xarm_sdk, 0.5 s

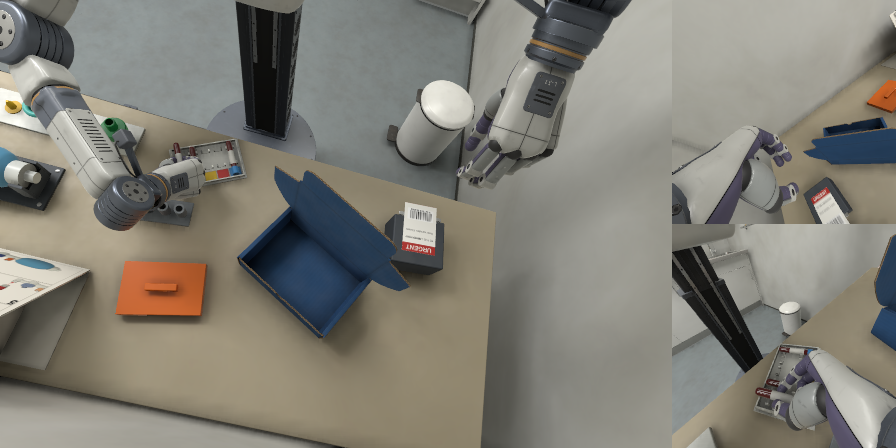R 411 -60 843, -54 -43 -72, -48 86 -16, 2, tips 15 34 124, 16 58 126, 7 45 63, -11 43 56, -22 42 51. L 459 424 1215, 0 0 -100, -100 0 0, 30, tips 15 -24 124, 24 -69 125, 7 -70 125, -10 -40 66, -21 -39 60. Camera 745 222 1612, -34 10 -93, -20 96 18
right.set_servo_cartesian([411.1, -59.9, 843.1, -167.4, -42.2, -159.7])
right.set_gripper_position(17)
right.move_thumb(15.3, 34.4, 123.9)
right.move_index(16.0, 57.8, 125.5)
right.move_middle(6.9, 44.9, 63.0)
right.move_ring(-10.5, 42.5, 55.7)
right.move_little(-21.9, 41.5, 50.7)
left.set_servo_cartesian([459.2, 424.0, 1214.7, -180.0, 0.0, -90.0])
left.set_gripper_position(264)
left.move_thumb(14.7, -24.4, 124.4)
left.move_index(23.6, -69.0, 125.2)
left.move_middle(6.7, -69.5, 125.2)
left.move_ring(-9.7, -40.3, 66.1)
left.move_little(-21.4, -39.3, 59.6)

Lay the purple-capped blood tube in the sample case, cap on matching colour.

right.set_servo_cartesian([410.7, -59.6, 819.7, -168.0, -42.0, -159.3])
right.set_gripper_position(0)
right.move_thumb(16.0, 41.8, 121.8)
right.move_index(17.1, 50.8, 122.9)
right.move_middle(6.8, 45.0, 63.0)
right.move_ring(-10.2, 42.4, 55.8)
right.move_little(-21.5, 41.5, 50.6)
left.move_thumb(14.7, -24.8, 123.9)
left.move_index(23.7, -68.4, 124.9)
left.move_middle(6.3, -69.0, 124.8)
left.move_ring(-9.7, -40.4, 66.0)
left.move_little(-20.9, -39.3, 59.0)
